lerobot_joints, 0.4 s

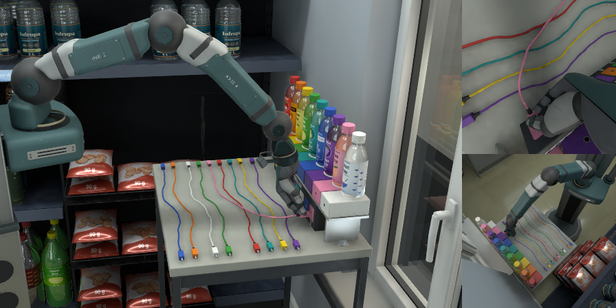R joints 28 63 74 27 -118, 622 -345 43, 19 -71 -68, 17 71 -68, 0, tips 17 37 124, 16 58 125, 7 45 63. Torso joints 733. Base. Camera -174 -1384 752, 45 80 -39, 87 -48 1
{"j1.pos": 28.4, "j2.pos": 62.6, "j3.pos": 74.1, "j4.pos": 26.5, "j5.pos": -118.0, "grip.pos": 0, "thumb_x.pos": 16.8, "thumb_y.pos": 37.3, "thumb_z.pos": 123.9, "index_x.pos": 16.5, "index_y.pos": 58.5, "index_z.pos": 124.9, "middle_x.pos": 6.5, "middle_y.pos": 45.3, "middle_z.pos": 63.3, "t1.pos": 732.5, "forward.pos": 0.0, "left.pos": 0.0, "turn_left.pos": 0.0}

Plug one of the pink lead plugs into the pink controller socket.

{"j1.pos": 28.3, "j2.pos": 64.3, "j3.pos": 70.1, "j4.pos": 28.6, "j5.pos": -118.0, "grip.pos": 0, "thumb_x.pos": 17.7, "thumb_y.pos": 66.2, "thumb_z.pos": 110.1, "index_x.pos": 21.7, "index_y.pos": 28.4, "index_z.pos": 108.9, "middle_x.pos": 6.5, "middle_y.pos": 45.5, "middle_z.pos": 62.6, "t1.pos": 732.5, "forward.pos": 0.1, "left.pos": 0.0, "turn_left.pos": 0.0}
